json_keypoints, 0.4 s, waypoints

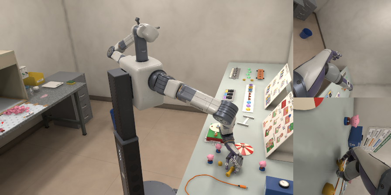R 303 -508 17, -71 -30 -64, 39 -92 0, 19, tips 15 23 124, 15 71 125, 6 43 74, -10 40 66, -22 39 60. L 377 445 661, 99 10 3, 8 -93 36, 96, tips 15 12 123, 21 -106 124, 4 -106 125, -13 -107 122, -28 -104 102. Base. Camera -532 -1302 990, 37 83 -42, 89 -44 -8
{"right": {"points": [388.4, -472.1, 94.5, 295.9, -489.6, 17.5, 311.0, -525.6, 17.4], "thumb": [14.9, 23.0, 124.1], "index": [15.3, 70.9, 125.2], "middle": [6.4, 43.4, 74.0], "ring": [-10.0, 40.2, 66.2], "little": [-21.5, 39.0, 59.8]}, "left": {"points": [257.1, 433.7, 657.6, 381.0, 391.3, 682.3, 372.0, 499.1, 640.6], "thumb": [15.0, 12.0, 123.1], "index": [21.1, -105.6, 124.2], "middle": [3.9, -106.2, 125.3], "ring": [-12.6, -106.9, 121.5], "little": [-28.1, -104.4, 102.2]}, "base": [0.0, 0.0, 0.000]}

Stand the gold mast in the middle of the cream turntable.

{"right": {"points": [386.2, -473.1, 93.3, 295.0, -493.2, 16.1, 307.9, -523.9, 16.1], "thumb": [14.8, 27.0, 124.0], "index": [15.3, 66.9, 125.2], "middle": [6.3, 43.5, 74.8], "ring": [-10.1, 41.0, 66.1], "little": [-21.4, 39.0, 60.2]}, "left": {"points": [257.1, 433.7, 657.6, 381.0, 391.3, 682.3, 371.9, 499.1, 640.6]}, "base": [0.2, 0.1, 0.000]}
